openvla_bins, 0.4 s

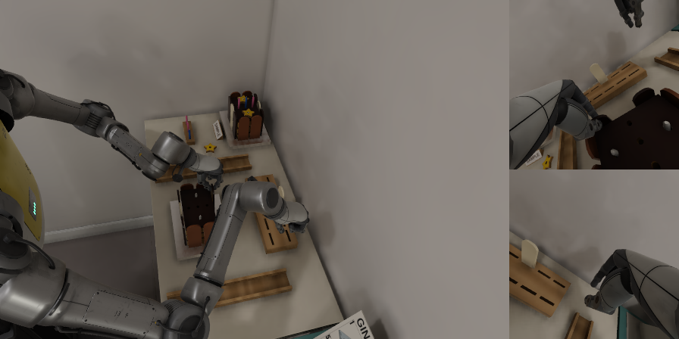R 98 174 1068, -8 65 75, 97 -14 22, 9, tips 16 33 134, 16 69 136, 7 47 80, -11 43 71. L -142 58 1208, -2 65 76, -96 20 -20, 0, tips 17 -43 133, 18 -58 134, 7 -49 68, -11 -47 60. Base. Camera 1105, 8 -65 -75

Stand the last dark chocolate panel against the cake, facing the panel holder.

128 128 128 128 128 128 21 128 128 128 128 128 128 128 128 128 128 128 128 128 131 131 128 130 127 0 126 148 138 124 109 139 128 128 128 128 128 128 128 128 128
